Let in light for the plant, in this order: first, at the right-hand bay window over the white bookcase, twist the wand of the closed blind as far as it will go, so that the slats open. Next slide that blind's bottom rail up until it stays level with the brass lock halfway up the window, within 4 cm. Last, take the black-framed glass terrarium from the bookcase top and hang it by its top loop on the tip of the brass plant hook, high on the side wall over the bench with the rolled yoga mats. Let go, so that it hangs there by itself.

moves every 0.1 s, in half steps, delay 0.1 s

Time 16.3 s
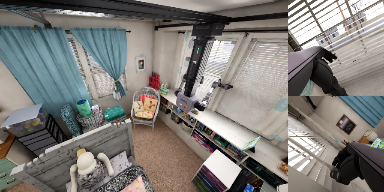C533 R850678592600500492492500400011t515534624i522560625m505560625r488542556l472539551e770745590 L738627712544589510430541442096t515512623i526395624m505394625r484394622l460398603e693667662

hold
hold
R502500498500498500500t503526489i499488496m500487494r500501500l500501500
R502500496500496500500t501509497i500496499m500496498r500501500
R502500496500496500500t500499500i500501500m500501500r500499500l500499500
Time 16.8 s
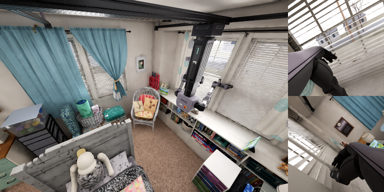C533 R850678592600500493493500400013t515532624i522560625m505560625r488543556l472540551e770745591 L738627712544589510430541442096t515512623i526395624m505394625r484394622l460398603e693667662

R502500496500492500500r500499500l500499500
R502500496500478500500i500501500m500501500
R503502492500460500500t500501500i500501500m500501500
R503502490500448500500t500498500i500503500m500503500
R503500488500442500500t500495500i501507500m500506500r500499503l500499502
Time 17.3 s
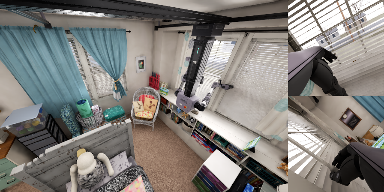C533 R850678591598500519519500402017t515530624i522562625m505562625r488542556l472539551e769752590 L738627712544589510430541442096t515512623i526395624m505394625r484394622l460398603e693667662

R503500488500442500500t500494500i501506500r500499505l500499504
R503500488500440500500t500497500i500503500r500500506l500499506
R505500491500438500500m500501500r500499506l500500506
R507500491500438500500r500499505l500500504
R507500493500438500500i500500501l500500503
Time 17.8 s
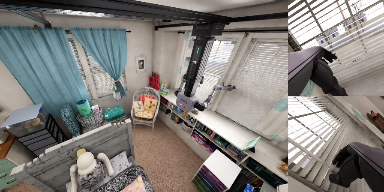C533 R851678591574499567567500426027t515526624i522568625m505568625r489540564l473538558e776758581 L738627712544589510430541442096t515512623i526395624m505394625r484394622l460398603e693667662

R507498493500438500500r500500502
R509498493498440502500
R511500493498438502500
R513502494500438502500
R513504496500440502500
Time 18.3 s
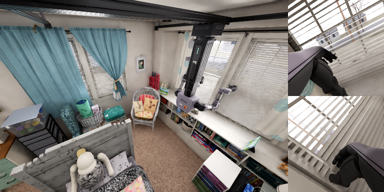C533 R851678591528500596596499472027t515526624i522568626m505568625r489540566l473538560e792759552 L738627712544589510430541442096t515512623i526395624m505394625r484394622l460398603e693667662

R511502495500446502500
R511502495500456502500
R509502495500474502500
hold
hold
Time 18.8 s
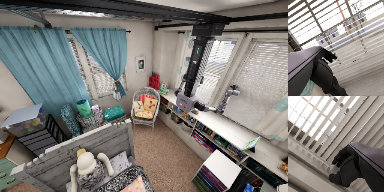C533 R851678590496500600600499504027t515526624i522568626m505568625r489540566l473538560e796756534 L738627712544589510430541442096t515512623i526395624m505394625r484394622l460398603e693667662

hold
hold
hold
R500500500502502502500t500503500i500495500m500496500
R500500500502504500500t500505500i499494500m500495500
R500500500500506500500i499493499m500495500
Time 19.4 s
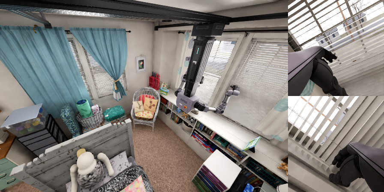C533 R851678590498499600600500502021t515528624i522564626m505565625r489540566l473538560e796756535 L738627712544589510430541442096t515512623i526395624m505394625r484394622l460398603e693667662

Rt500504500i499493499m500495500
R498500500500504500500t500504500i500498500m500495500
R498500500500504500500t500504500i500499500m500499500
R498500502500504500500t501506498i500495498m500496498
R498500502500506500500t502518493i499487495m500490494r500500498l500500498
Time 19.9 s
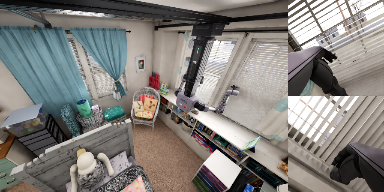C533 R851678590502500600600500498015t515532624i522562626m505562626r489540566l473538560e796757536 L738627712544589510430541442096t515512623i526395624m505394625r484394622l460398603e693667662

R496500501500516500500t504530486i498481492m500483491r500500497
R494500501500530500500t504532485i498480492m500482491l500500497
R492500501500542500500r500500497
R492500503500550500500r500500497l500500498
R491500505500554500500l500500498
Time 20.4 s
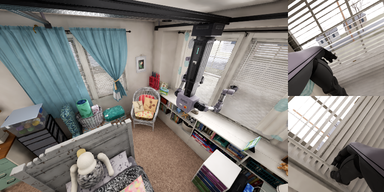C533 R851678590530500595595500470012t515534624i522560625m505560625r489540562l473538556e791759553 L738627712544589510430541442096t515512623i526395624m505394625r484394622l460398603e693667662

R491500505500556500500t505532485r500500497l500500498
R491500505500556500500
R493500507500556500500m500484492r500501497l500501498
R493500507500556500500
R493500507500554500500
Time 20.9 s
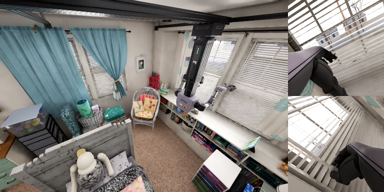C533 R850678590572500569569500428011t515533624i522560625m505560625r488541558l473539553e776757580 L738627712544589510430541442096t515512623i526395624m505394625r484394622l460398603e693667662

R495500507500554500500r500501498l500501498
R495500509500556500500
R497500510500556500500
R499500510500556500500
R499500510500554500500
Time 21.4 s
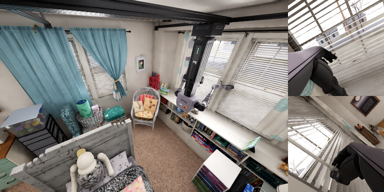C533 R850678591596500526526501404011t515533624i522560625m505560625r488542556l472540551e769753590 L738627712544589510430541442096t515512623i526395624m505394625r484394622l460398603e693667662

R501500508500550500500
R501500508500544500500
R501500506500536500500
R502500502500520500500
hold
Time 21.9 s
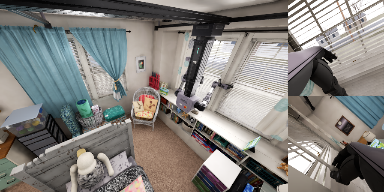C533 R850678592600500491491500400011t515534624i522560625m505560625r488542556l472540551e770745590 L738627712544589510430541442096t515512623i526395624m505394625r484394622l460398603e693667662

hold
R502500498500498500500t503525490i499486495m500488494r500501500
R502500498500496500500t501509497i500495498m500496498
Rt500499500i500501500m500501500r500499500
R502500498498494500500r500499500
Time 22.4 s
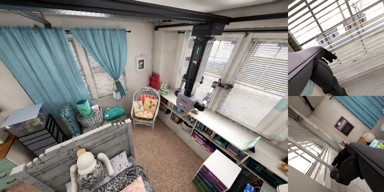C533 R850678592600500493493501400014t514532624i522560625m505560625r488543556l472540551e770745590 L738627712544589510430541442096t515512623i526395624m505394625r484394622l460398603e693667662

R502500496500478500500i500501500m500501500
R501500492500460500500t500500499i500501500m500501500
R501500490500448500500t500498500i500503500m500503500
R503500488500442500500t500495500i501506500m500506500r500499503l500499502
R504500486500440500500t501495500r500499505l500499504
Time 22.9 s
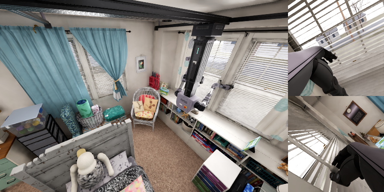C533 R850678591596500529529501404021t514529624i522564625m505564625r488542556l472539552e769754590 L738627712544589510430541442096t515512623i526395624m505394625r484394622l460398603e693667662

R503500488500440500500t501497500i500503500m500503500r500500507l501498505
R505500491500440500500r500499506l500499505
R507500493500438500500r500499505l500499504
R507500493500438500500
R507500493500440500500r500500502
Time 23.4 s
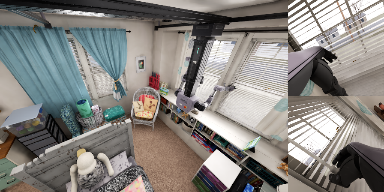C533 R851678590566499575575500434027t515526624i522567625m505567625r489540565l473537559e779758577 L738627712544589510430541442096t515512623i526395624m505394625r484394622l460398603e693667662

R509500493498438502500l500500501
R511500493498438502500
R513502494500438502500
R513502496500440502500
R511502495500446502500
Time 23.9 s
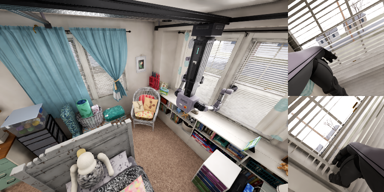C533 R851678591513500599599499487027t515526624i522567625m505567625r489540566l473537560e794759546 L738627712544589510430541442096t515512623i526395624m505394625r484394622l460398603e693667662

R511502495500456502500
R509502495500474502500
hold
hold
hold
